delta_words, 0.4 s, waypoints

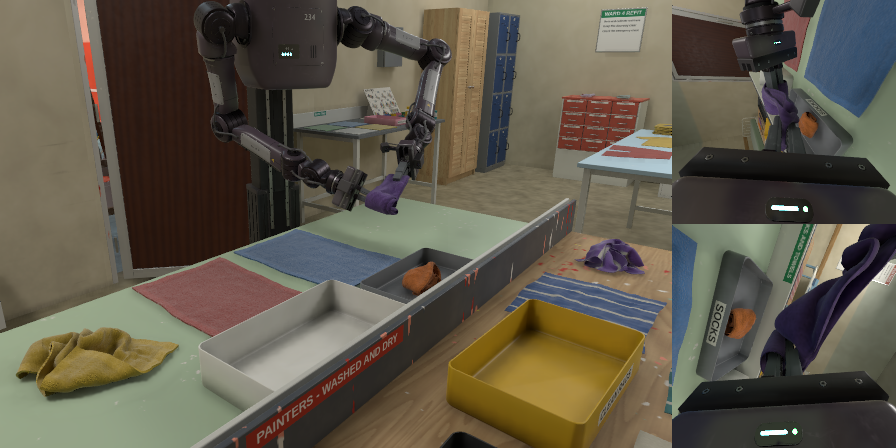R 116 369 1298, 83 27 -49, 42 -88 23, 4. L 172 333 1401, -38 41 -83, 19 91 37, 6. Base. Camera 562, 0 31 95, 100 0 0

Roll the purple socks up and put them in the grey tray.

R right 0 tipaway 14 cw 4 tipright 9 open 1 L left 1 down 1 near 7 tipaway 0 close 1
